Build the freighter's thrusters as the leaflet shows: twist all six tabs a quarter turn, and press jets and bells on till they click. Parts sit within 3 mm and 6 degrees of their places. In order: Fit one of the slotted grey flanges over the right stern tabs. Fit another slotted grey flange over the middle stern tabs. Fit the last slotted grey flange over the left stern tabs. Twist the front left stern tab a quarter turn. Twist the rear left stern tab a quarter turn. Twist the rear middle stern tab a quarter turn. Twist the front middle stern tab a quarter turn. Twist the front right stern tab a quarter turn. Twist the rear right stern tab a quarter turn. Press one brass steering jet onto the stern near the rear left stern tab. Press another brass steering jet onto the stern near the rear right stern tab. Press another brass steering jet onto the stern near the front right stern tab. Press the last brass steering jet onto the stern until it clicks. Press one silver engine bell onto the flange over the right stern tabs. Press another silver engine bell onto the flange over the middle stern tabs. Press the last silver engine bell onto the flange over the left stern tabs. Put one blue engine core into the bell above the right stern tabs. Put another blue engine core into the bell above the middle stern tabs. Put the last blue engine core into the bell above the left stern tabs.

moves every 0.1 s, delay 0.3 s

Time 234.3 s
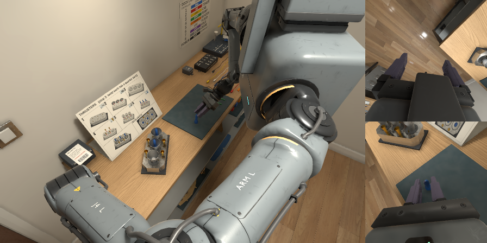C548 R521717460435569468456500590029e563606519 L446672291500600500507500600094e500569254

R500494498510500477500
R500499499510500478500
R500502501510500479500
R500504501510500480500
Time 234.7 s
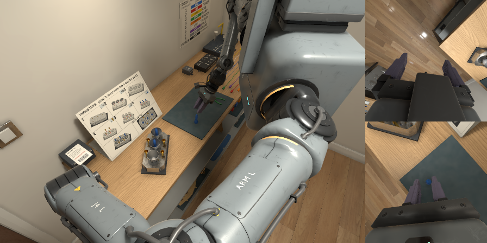C548 R521708459460589480456500590030e567590523 L446673291500600500507500600094e500569254

R499506502509500481500
R498508502508500485500
R499509501505501491500
R500508500502501495500e483508494
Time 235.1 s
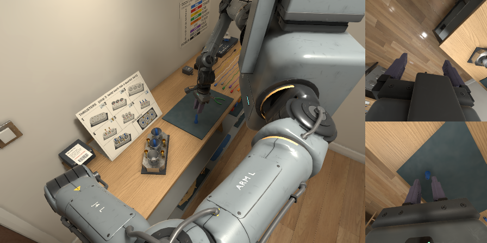C548 R521710459491599495456500590030e554597521 L446672291500600500507500600094e500569254

Re491502497
hold
hold
hold
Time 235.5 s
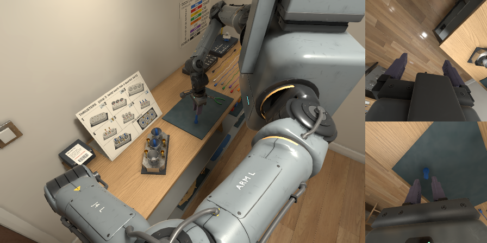C548 R521712460500600500457500590030e546601518 L446672291500600500507500600094e500569254

R500505500
R501511500
R501516499500499500500
R500519500500499500491
R500516500
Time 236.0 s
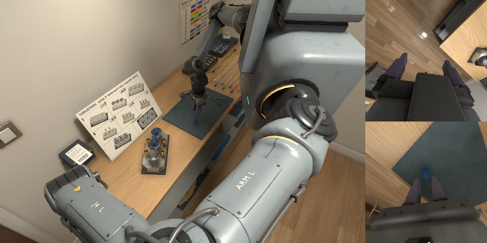C548 R521714460500600500457500590030e545602518 L446672291500600500507500600094e500568254

R501510500
R500505500
hold
R500500500
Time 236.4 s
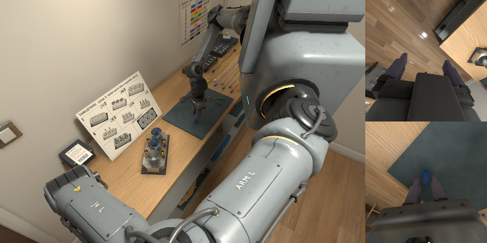C548 R521721460500600500456500590024e544605516 L446672291500600500507500600094e500568254

R500499500500500500479
hold
R500500500
hold
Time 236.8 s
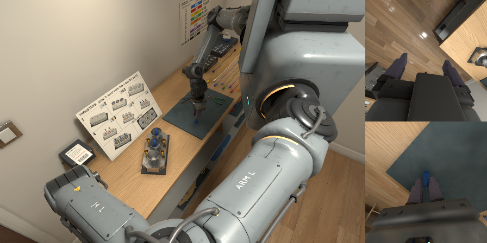C548 R521722460500600500456500590021e544606516 L446672291500600500507500600094e500568254

hold
hold
R497495496500496500500
R493488492500491500500
R488479485500483500500
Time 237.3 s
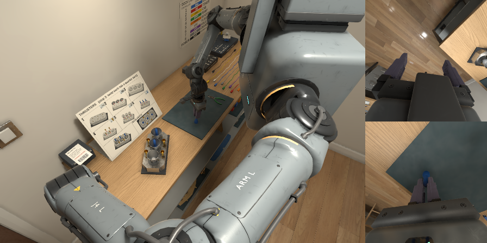C548 R521722460500600500456500590013e544606516 L446672291500600500507500600094e500568254

R484471480500476500500
R481466477500473500500
R481465476500472500500
R481465476501471500500e466495487
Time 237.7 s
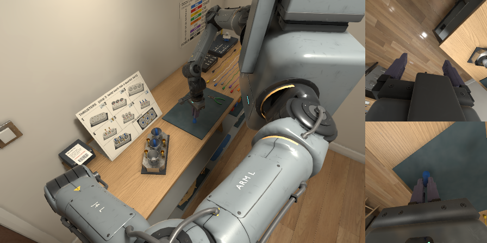C548 R518715455500600500440500580013e541605516 L446672291500600500507500600094e500568254

R480466475501471500500e462492484
R477470472500471500500e459489480
R475476468500471499500e452483473
R472485463500471499500e445477462
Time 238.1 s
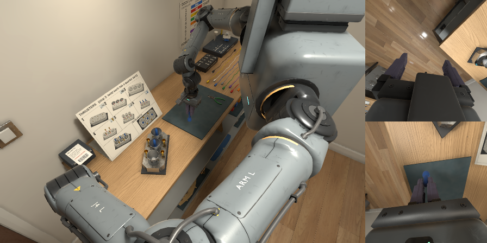C548 R509699444499600500412499547013e529603511 L446673291500600500507500600094e500569254

R467493459500471500500e448479458
R465498456500471500500e456490454
R465500455500472500500e464497454
R464501454499476500500
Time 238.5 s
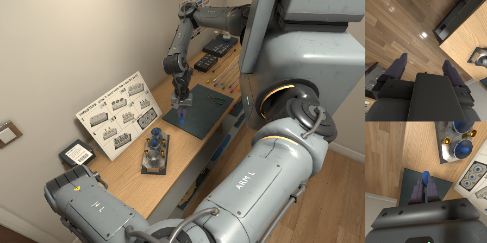C548 R498690429500600500400500504013e509596499 L446672291500600500507500600094e500569254

R464503454499480500500
R464505453500486501500
R464507454500492501500
R469510460500495500500
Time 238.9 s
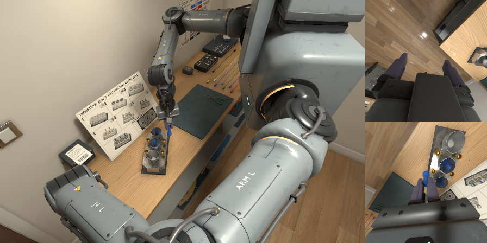C548 R480691407501600500408501462013e490594473 L446672291500600500507500600094e500569254

R476512469500497500500
R486512481499498501500
R493509492
R498505499
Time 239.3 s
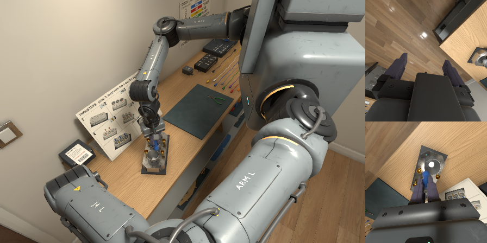C548 R467695389501600500412501453013e484596453 L446672291500600500507500600094e500569254

hold
hold
hold
R499505501
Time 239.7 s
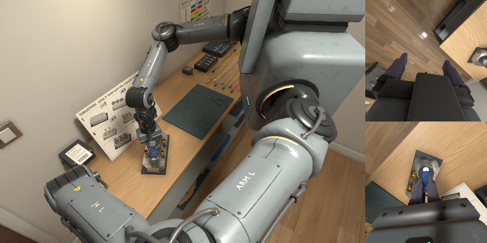C548 R465698387500600499412499452013e484598451 L446672291500600500507500600094e500569254

R499510501500500499500
R500516501
R499521501
R499521501
R500517500
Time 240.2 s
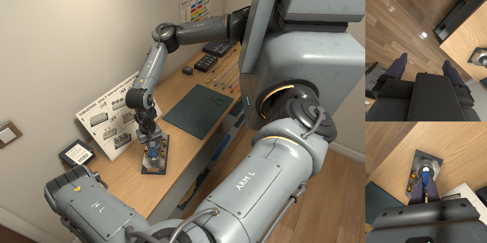C548 R465700387500600500412500452013e484599451 L446672291500600500507500600094e500569254

R500513500
R500510500
R500506500
R500504500
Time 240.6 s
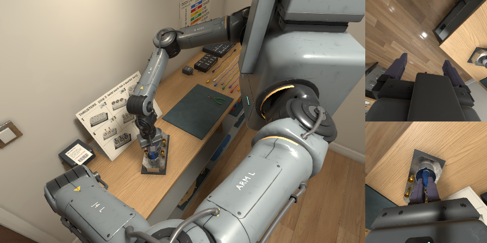C548 R465708388501600499412500452013e485603449 L446672291500600500507500600094e500569254

hold
hold
R500501500500500500513
hold
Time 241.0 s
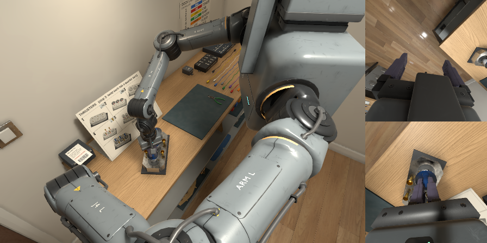C548 R465711387501600499412500452013e485605448 L446672291500600500507500600094e500569254

hold
hold
hold
hold
hold
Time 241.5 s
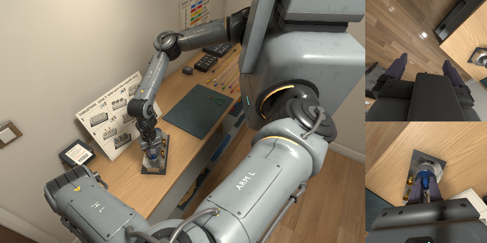C548 R465712387501600500412500452026e485605448 L446672291500600500507500600094e500569254

hold
R500495500
R500489500
R500479501
R500471500500500500540
R499463500500500500540
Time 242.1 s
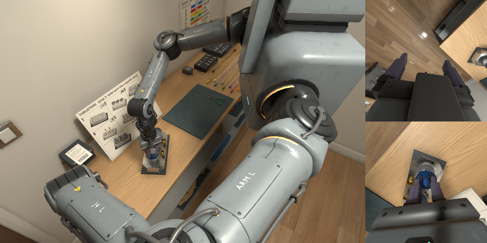C548 R465709387501600499412500452026e485604448 L446672291500600500507500600094e500569254

R500459500500500500540
R500457500500500499540e495469504
R500459499500500499528e495464501
R499468500e497472501
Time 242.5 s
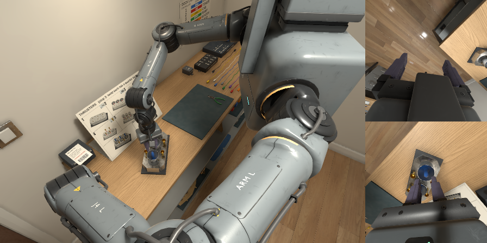C548 R465696387500600499412500452035e484598451 L446672291500600500507500600094e500569254

R500480501e499480501
R501490500
hold
hold
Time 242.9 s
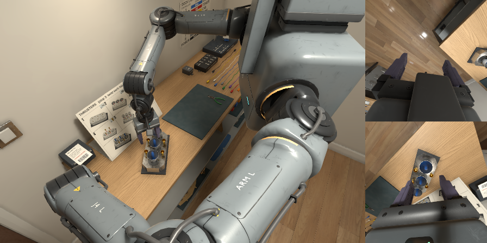C548 R465681388501600499412500452069e482585453 L446672291500600500507500600094e500569254

hold
hold
hold
hold
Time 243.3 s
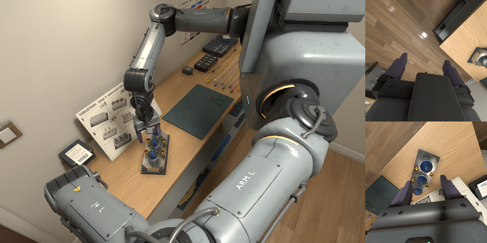C548 R465679388501600499412501452070e482582453 L446672291500600500507500600094e500568254

hold
hold
hold
hold
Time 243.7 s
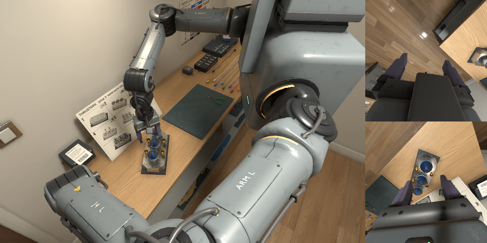C548 R465679388501600499412501452070e482582453 L446672291500600500507500600094e500568254

hold
hold
hold
hold
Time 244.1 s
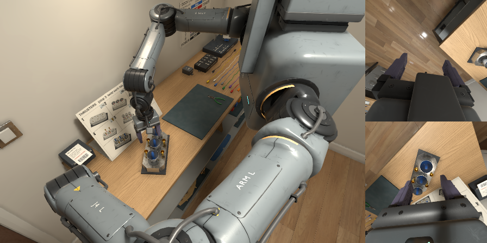C548 R465679388501600499412501452070e482582453 L446672291500600500507500600094e500568254

done
